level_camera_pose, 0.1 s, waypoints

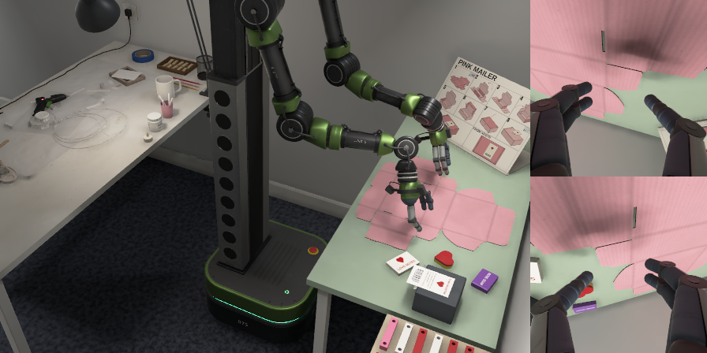R 491 1184 1354, 46 89 -3, 45 -21 87, 72, tips 0 -45 146, 12 44 147, -12 44 147. L 630 1184 1622, 29 89 -36, 45 21 87, 73, tips 0 46 146, 12 -45 147, -12 -45 147. Base. Camera 2052, 0 60 80, 100 0 0
R623796588546589497545479587072t500500500i500500500m500500500 L657796655529589464545521587073t500500500i500500500m500500500 B500500500

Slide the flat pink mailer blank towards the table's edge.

R623801588546589497545479587073t500501500 L657801655529589464545521587073 B501500500
